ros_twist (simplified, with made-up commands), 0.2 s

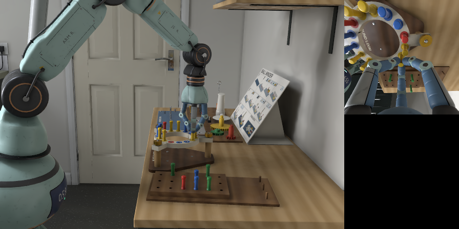R 454 191 131, -2 -2 -100, 81 -58 0, 7, tips 0 -12 145, 9 5 145, -11 6 146. Base. Camera 350 -990 485, 2 97 -25, 100 -2 2

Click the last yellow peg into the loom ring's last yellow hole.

twist: {linear: {x: -0.002, y: 0.002, z: -0.049}, angular: {x: 0.00, y: 0.00, z: 0.00}}
gripper: {position: 0.000}
thumb: {thumb_x: 0.000, thumb_y: 0.000, thumb_z: 0.000}
index: {index_x: 0.006, index_y: 0.001, index_z: 0.000}
middle: {middle_x: 0.000, middle_y: 0.000, middle_z: 0.000}
cmd_vel: {linear: {x: 0.000, y: 0.000}, angular: {z: 0.00}}
